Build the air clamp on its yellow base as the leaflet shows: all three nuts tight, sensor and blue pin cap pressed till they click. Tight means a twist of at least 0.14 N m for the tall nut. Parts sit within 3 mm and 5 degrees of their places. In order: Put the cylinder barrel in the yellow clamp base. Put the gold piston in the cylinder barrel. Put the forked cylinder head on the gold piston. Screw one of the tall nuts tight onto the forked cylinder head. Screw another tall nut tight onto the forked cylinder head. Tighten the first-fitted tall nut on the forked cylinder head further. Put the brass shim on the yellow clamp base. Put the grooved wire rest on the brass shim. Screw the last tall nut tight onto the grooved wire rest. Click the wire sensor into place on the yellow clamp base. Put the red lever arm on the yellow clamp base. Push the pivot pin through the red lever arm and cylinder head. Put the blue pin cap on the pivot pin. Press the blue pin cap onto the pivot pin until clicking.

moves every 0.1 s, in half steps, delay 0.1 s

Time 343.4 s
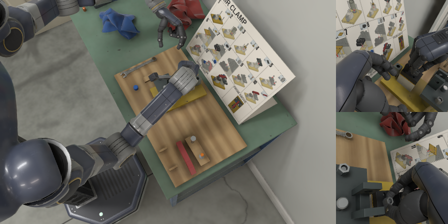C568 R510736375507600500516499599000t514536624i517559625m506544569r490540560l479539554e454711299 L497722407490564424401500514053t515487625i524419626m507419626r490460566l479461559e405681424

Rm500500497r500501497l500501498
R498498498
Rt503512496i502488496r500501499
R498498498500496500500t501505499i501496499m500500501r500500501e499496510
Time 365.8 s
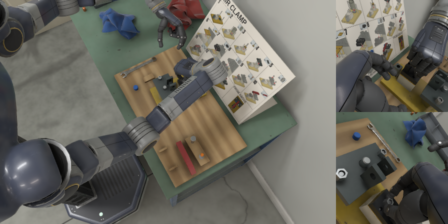C568 R510736375504600506428499570000t512536624i516557625m507545563r490542556l478541551e473697307 L497722407490564424401500514053t515487625i524419626m507419626r490460566l479461559e405681424

R500500498500504498500
hold
hold
Rt509528488i505474487
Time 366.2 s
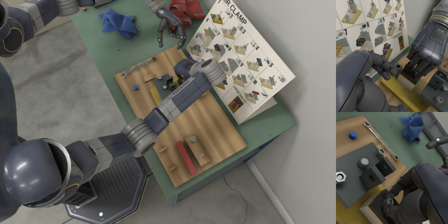C568 R510736375505600505431499573000t512536624i516557625m507545563r490543556l478541551e472698306 L497722407490564424401500514053t515487625i524419626m507419626r490460566l479461559e405681424

Rt503510497i501491497
Rt500499500i500501500
Rt500498500i500502500
Rt500497500i500503500
R500500498t500496500i499504500
Rt502495500i499506500m500499505r500498504l500499501
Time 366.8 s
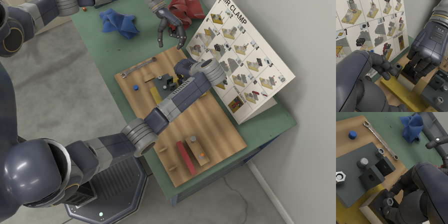C568 R510736375505600505431499573005t511532624i516559626m507545563r490543556l478541551e472698306 L497722407490564424401500514053t515487625i524419626m507419626r490460566l479461559e405681424

Rt503497500i499506500m500499504r500499504l501498505
Ri499506499m499499508r500498507l500499504
Ri499504500l500499503
Rm500501504r500500504l500500502
